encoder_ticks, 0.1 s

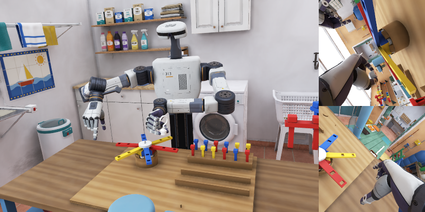R joints 71 57 -57 97 62 -76 36, 625 -320 163, 0 3 -100, 100 0 0, 70, tips 15 -11 123, 15 104 124, 6 43 75, -10 40 66, -22 39 59. L joints 72 8 -91 99 -9 -91 9, 616 -42 154, 78 59 -20, -60 80 -3, 11, tips 15 -28 124, 15 -65 125, 7 -45 62, -10 -43 56, -22 -42 51. Torso joints 716. Base. Camera 1635 104 570, -95 -14 -28, -12 99 -8
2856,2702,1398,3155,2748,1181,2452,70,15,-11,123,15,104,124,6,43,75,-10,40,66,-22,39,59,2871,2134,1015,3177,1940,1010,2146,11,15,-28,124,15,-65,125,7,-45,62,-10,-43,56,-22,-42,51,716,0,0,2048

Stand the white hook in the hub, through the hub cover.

2856,2702,1398,3155,2748,1181,2453,71,16,-11,123,15,104,124,6,43,75,-10,40,66,-21,39,59,2867,2032,978,3056,1881,1042,2132,0,16,-44,119,18,-50,121,7,-45,62,-11,-43,56,-22,-42,51,716,0,0,2048
